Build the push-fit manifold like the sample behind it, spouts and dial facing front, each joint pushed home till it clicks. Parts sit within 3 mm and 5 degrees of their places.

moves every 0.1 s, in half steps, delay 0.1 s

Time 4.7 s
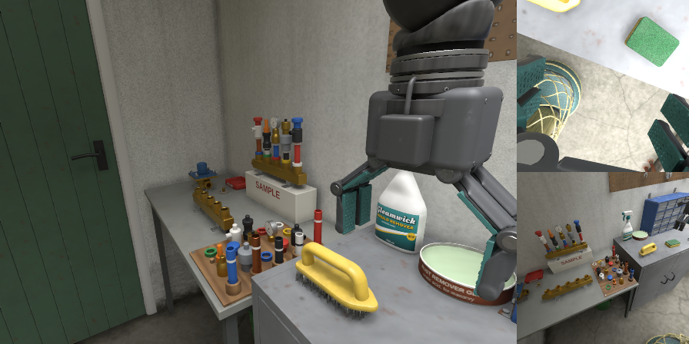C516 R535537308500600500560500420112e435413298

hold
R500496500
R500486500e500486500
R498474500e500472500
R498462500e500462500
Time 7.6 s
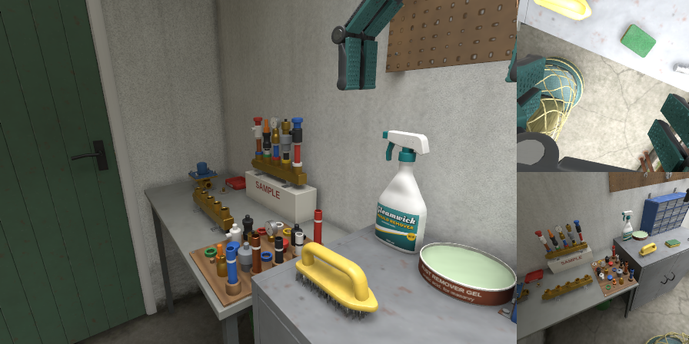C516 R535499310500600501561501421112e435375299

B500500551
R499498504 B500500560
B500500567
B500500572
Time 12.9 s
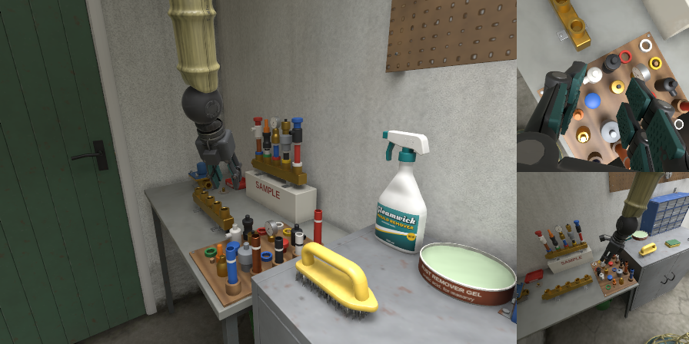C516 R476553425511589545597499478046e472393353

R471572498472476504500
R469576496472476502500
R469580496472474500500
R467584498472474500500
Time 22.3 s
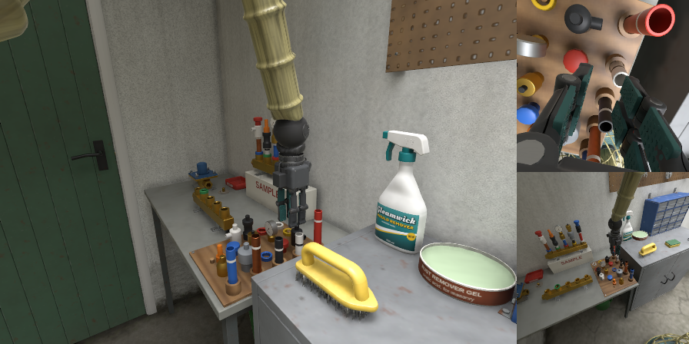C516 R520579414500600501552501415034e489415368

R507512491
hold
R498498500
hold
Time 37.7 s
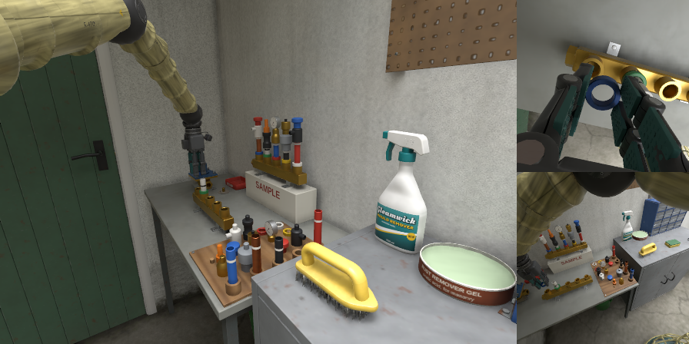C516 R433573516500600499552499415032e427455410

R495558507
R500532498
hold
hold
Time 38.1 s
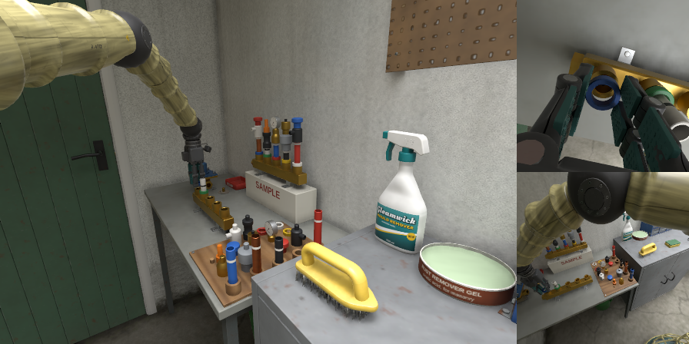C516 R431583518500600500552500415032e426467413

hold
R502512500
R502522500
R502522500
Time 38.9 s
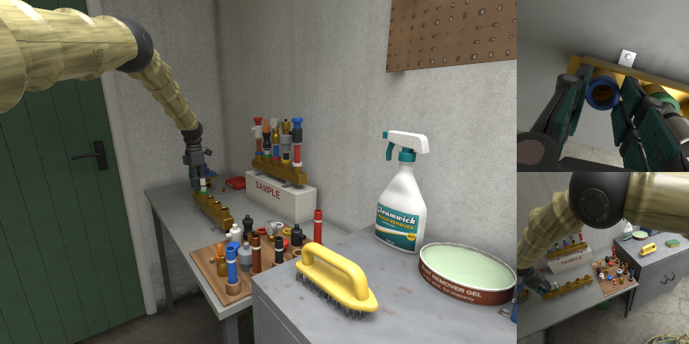C516 R432587518500600500552500415032e427470414

hold
hold
hold
R500486500
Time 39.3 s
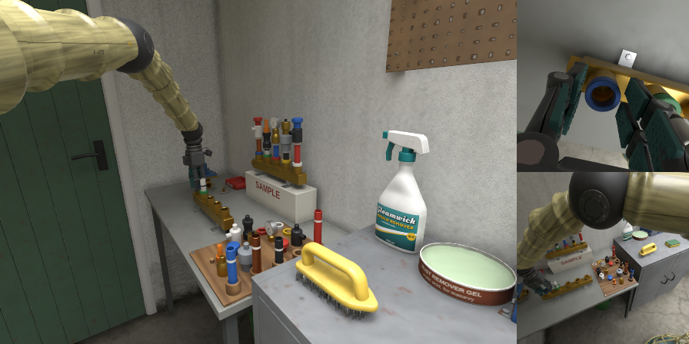C516 R432588518500600500552500415043e427470414

R500466498
R501440496
R507418489
R519414475500502500500
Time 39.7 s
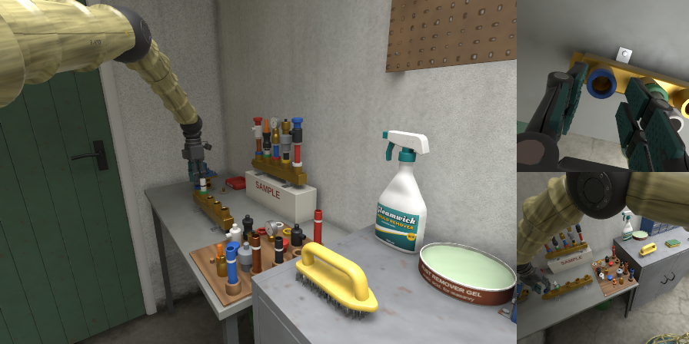C516 R432579517500600500552500415043e426464413

R536430453
R550460433498504500500
R558488422498504500500
R562508419498506500500
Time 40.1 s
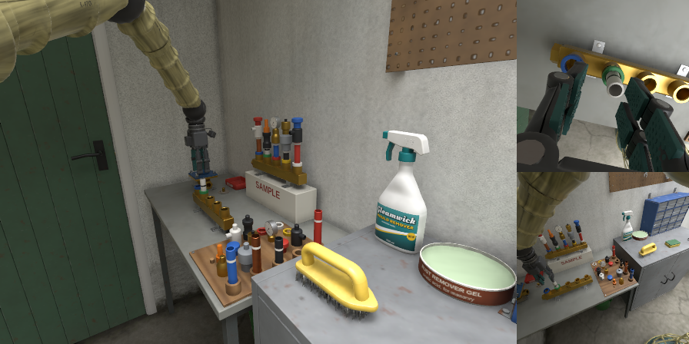C516 R439566508500600500551500414043e429445406

R562516419500506500500
R562516419500506500500
R560516419498506500500
R560516419498506500500
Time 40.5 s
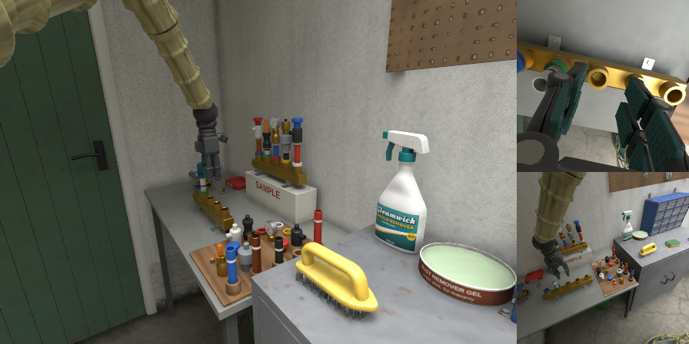C516 R454569488500600501546501411043e436433400

R560518419498506500500
R562516419498508500500
R562516419500508498500
R562516417500506498500
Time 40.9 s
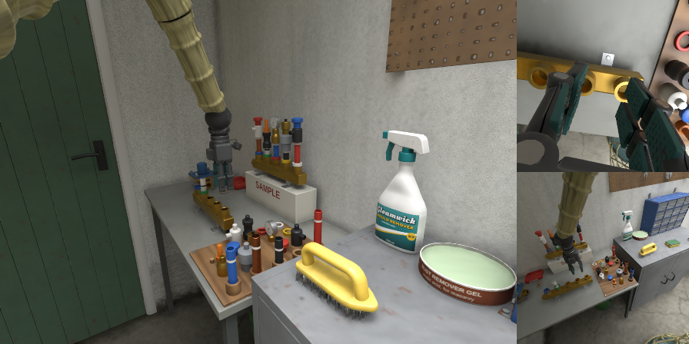C516 R468573471500600500542501409043e445426395

R558516420498506500500
R558520424498506500500
R558528424
R548532433500502500500
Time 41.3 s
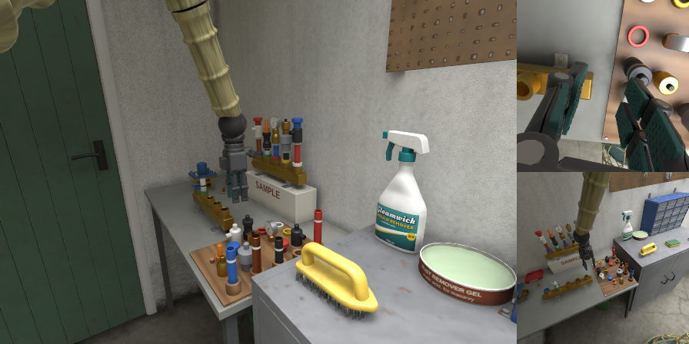C516 R481578454500600500538500407043e454422390

R534532453500502500500
R521526473
R507514489
R500502498
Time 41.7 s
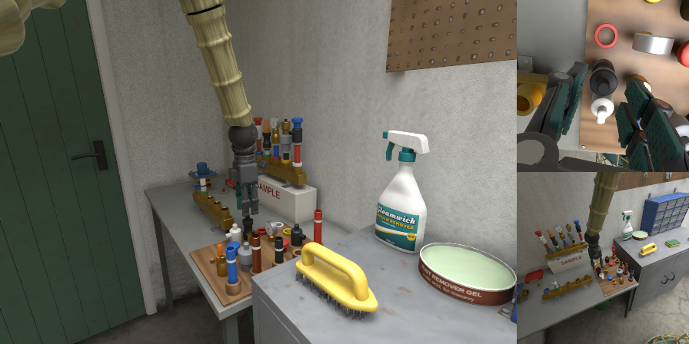C516 R487584445500600500537501407043e463423388

hold
hold
hold
R498522500
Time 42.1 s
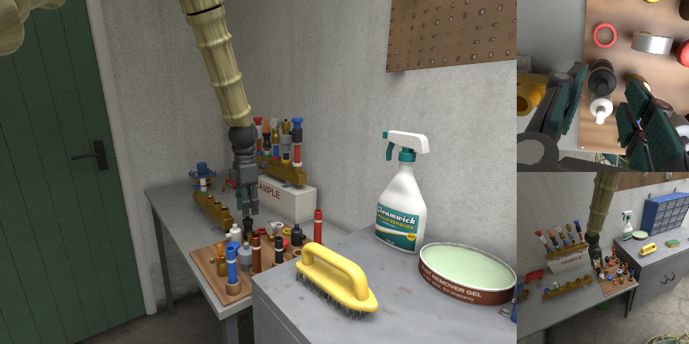C516 R487584445500600500537500407043e463423388

R496544499e511534519
R498566498e514548526
R500574500e514556528
R500564500e511550525
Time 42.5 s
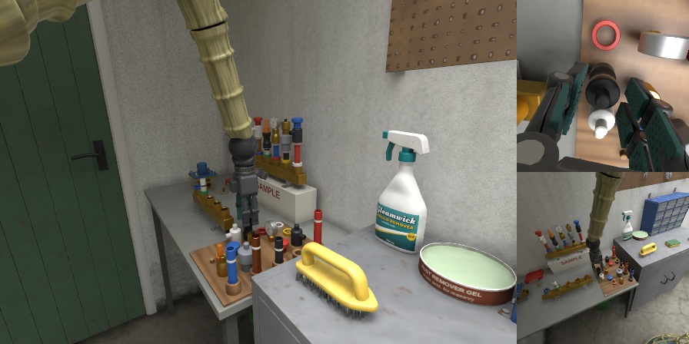C516 R487595445500600500537500407043e464429392

R500544500e508536517
R498520500e503516508
Re501508504
R500500500
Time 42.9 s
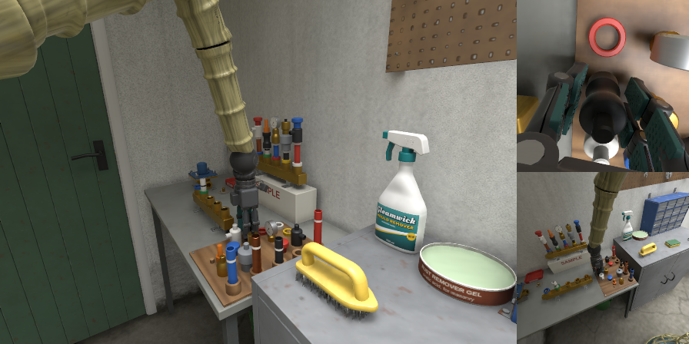C516 R487603445500600500537500407043e466437396

R500500500500500500460
R500500500500500500460
R500498500500500500463
hold
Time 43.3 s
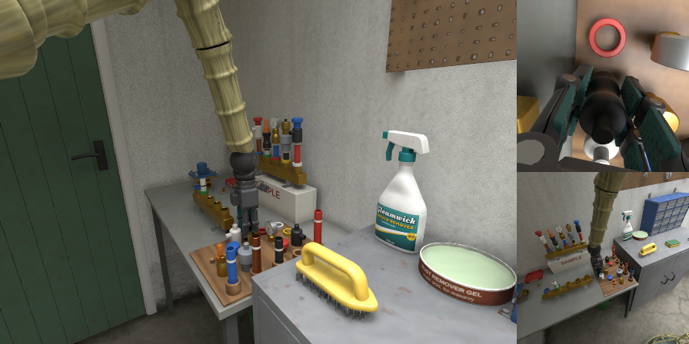C516 R487603445500600500537500407033e466438396

hold
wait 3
R498474500
R498448502
R491422509
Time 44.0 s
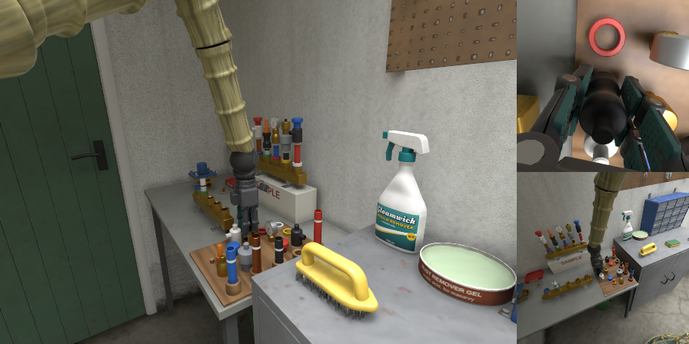C516 R487601445500600500537500407033e466436395

R479410521
R464416545
R450430565e447474499
R443440574e444484505
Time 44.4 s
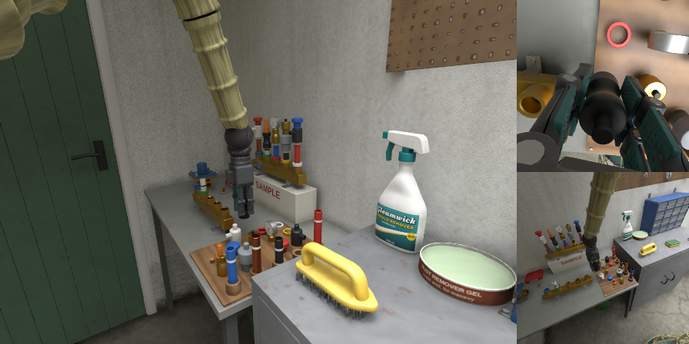C516 R483583450500600500537501407033e459424391

R440442577e444490505
R439442575e448494507
R441440574e452496506
R443442574e454498506
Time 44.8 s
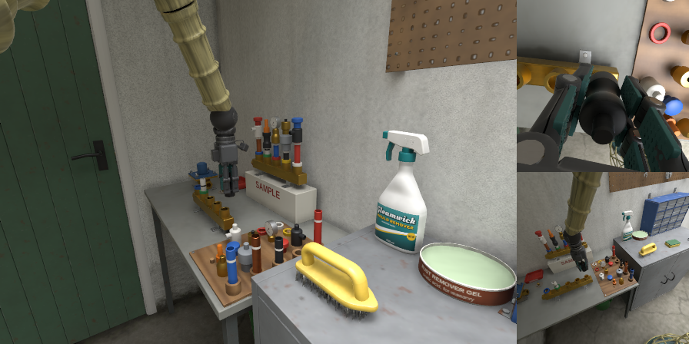C516 R470571466500600500537500407033e446422392

R443444574e457502508
R441440574e459504508
R439442575e459510512
R440456577e462524517
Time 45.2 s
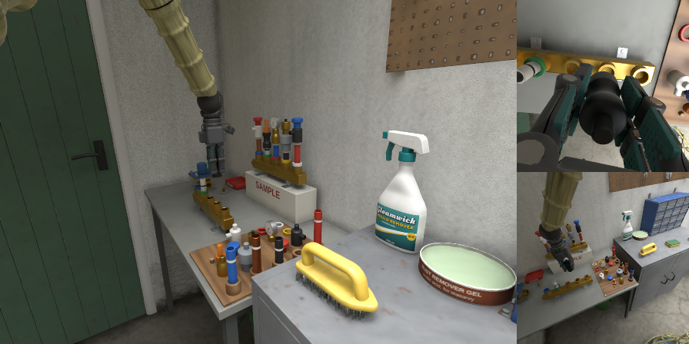C516 R457558482500600500537500407033e437422393

R438476579e465538527
R443518572e471560536
R450552563e477572541
R469566538e488564534
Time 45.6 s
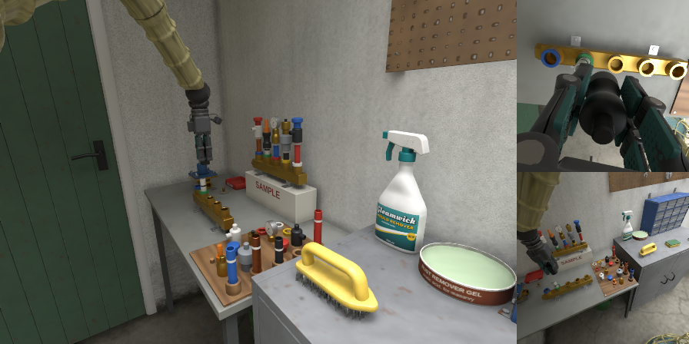C516 R444553499500600499537499407033e429431399

R488556518e499542520
R498534502502502500500e503520510
hold
hold
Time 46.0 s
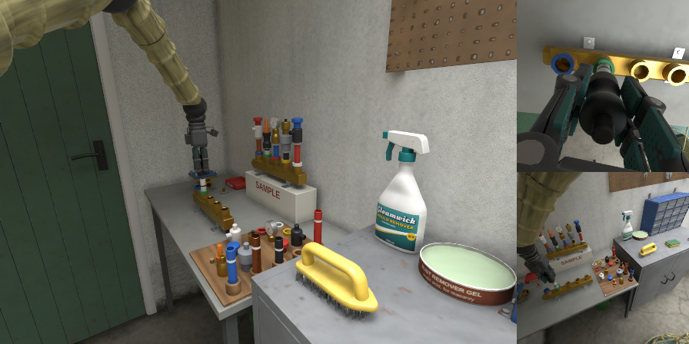C516 R440565504500600500536500407033e427441404

hold
R500512498
R500524498
R500528498
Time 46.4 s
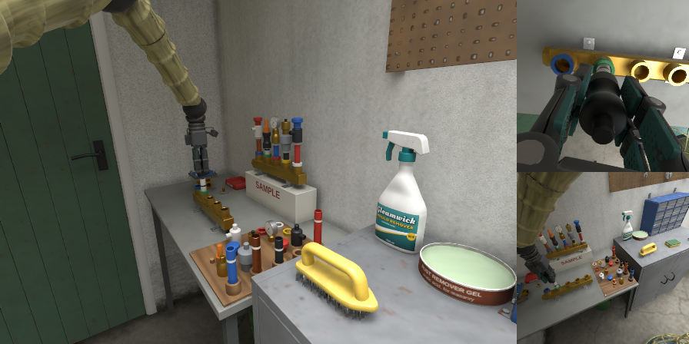C516 R440565504500600500536500407033e427441405

R500526500
R500528500
R500532498
R500538498
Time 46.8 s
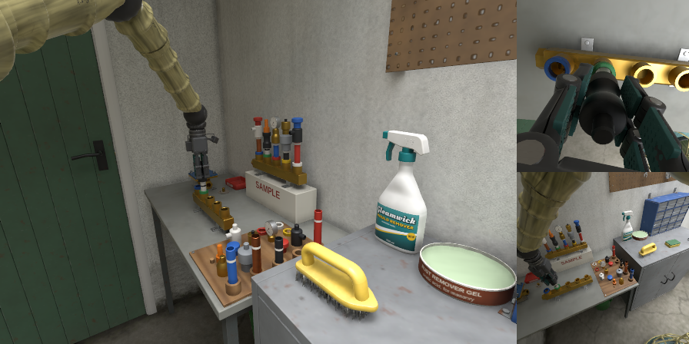C516 R440572504500600500536500407033e428445406

R500542500
R500542500
hold
R500540498498500500500
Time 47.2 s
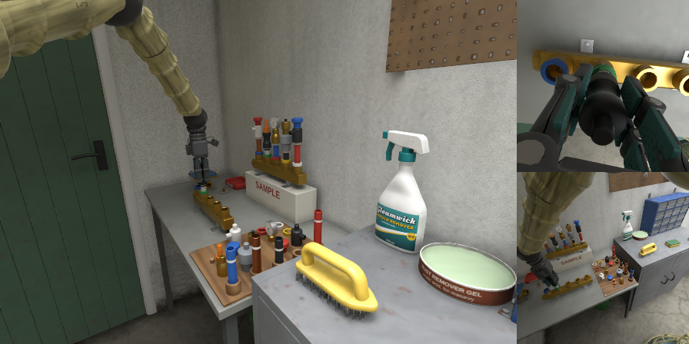C516 R440574504500600501536501407033e428448407

R500538498
R500532498
R500516498
R500500498
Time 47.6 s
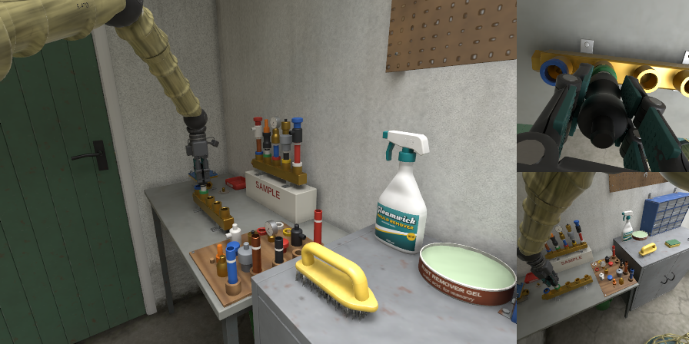C516 R440575504500600501536501407033e428447407

R500496498
hold
hold
hold
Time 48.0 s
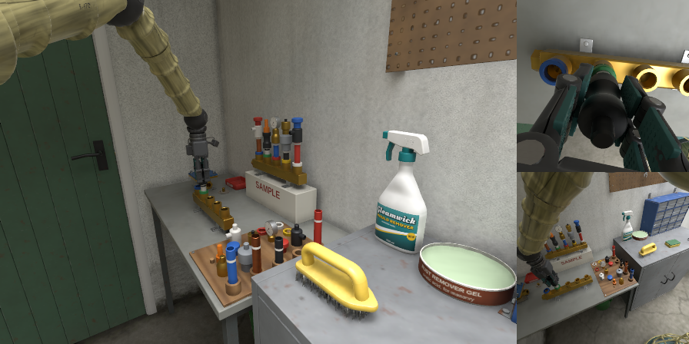C516 R440575504500600500536500407033e427447407

R500478500
R500456500
R500444498
R498452498
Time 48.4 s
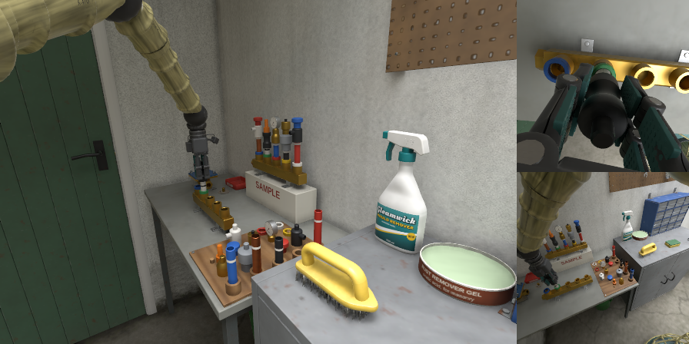C516 R440570504500600500536500407033e427444406

R498472500
R500492502
hold
hold
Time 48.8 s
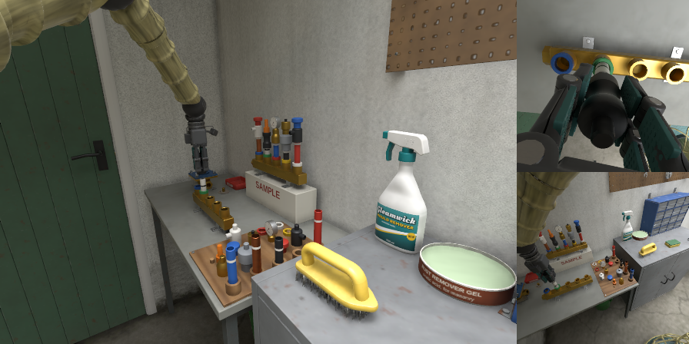C516 R440564504500600500536500407033e427440404

R500516498
R500534498
R500538500
R500530500
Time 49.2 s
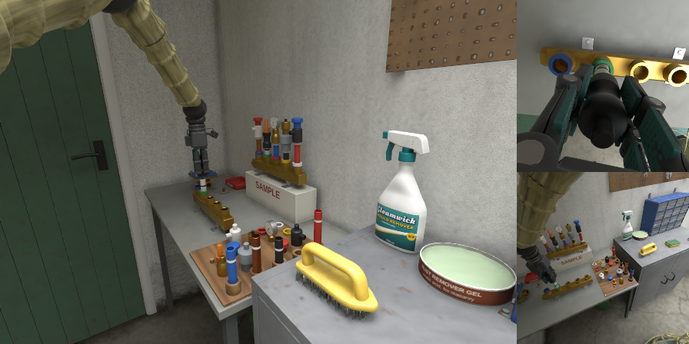C516 R440567503500600500536500407033e427442405

R500526498
R498530498
R500544500
R500552500
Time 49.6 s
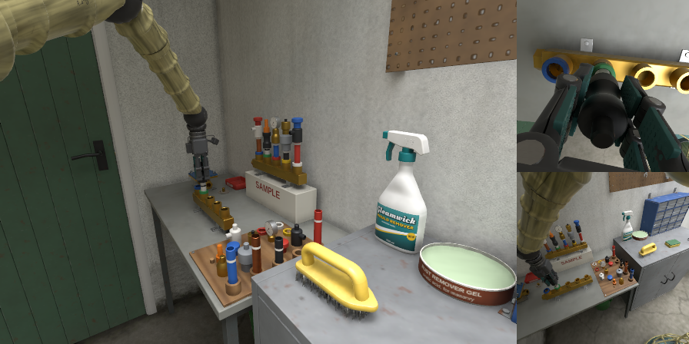C516 R440573504500600500536500407033e427446407

R500544498
hold
hold
R500520498
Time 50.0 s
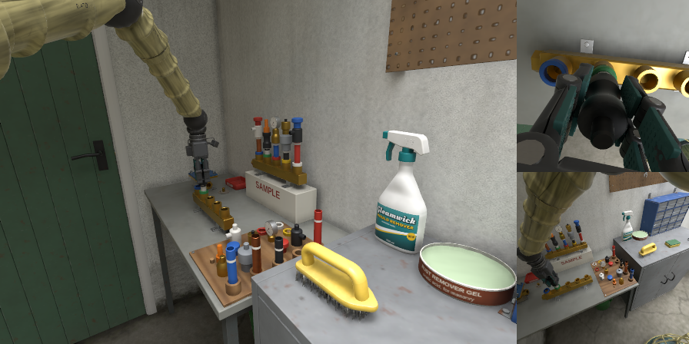C516 R440575504500600501536501407033e428448408

R500500498
R500496498
hold
hold
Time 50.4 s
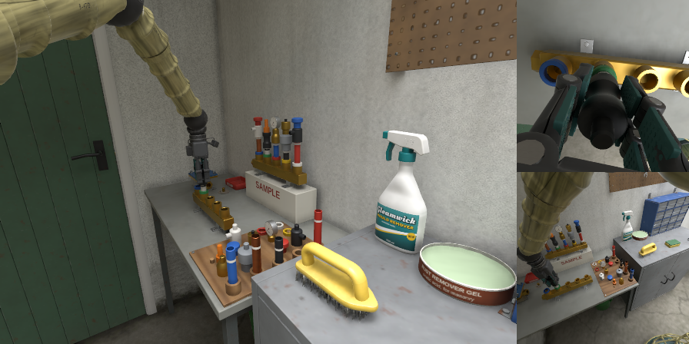C516 R440575504500600501536501407033e427446407

R500496498498500500510
hold
R500496500
hold
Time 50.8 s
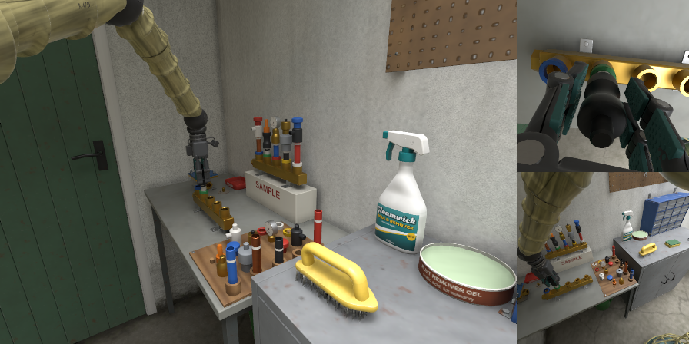C516 R440575503500600500536500407043e427446407

R500488500
R500464500
R500434498
R501412496
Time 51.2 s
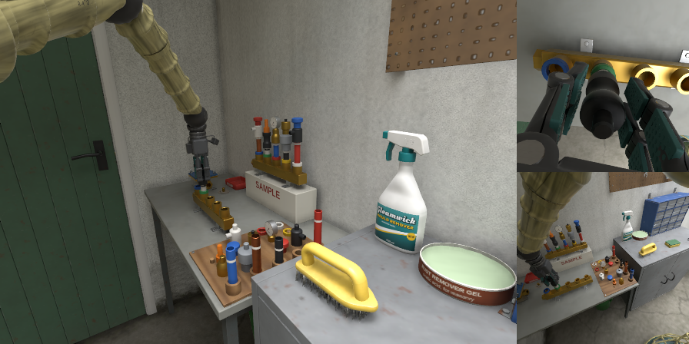C516 R440571504500600500536500407043e427444406

R516406486500506500500
R536416467500514500500
R556446450500522500500
R568482438498530500500
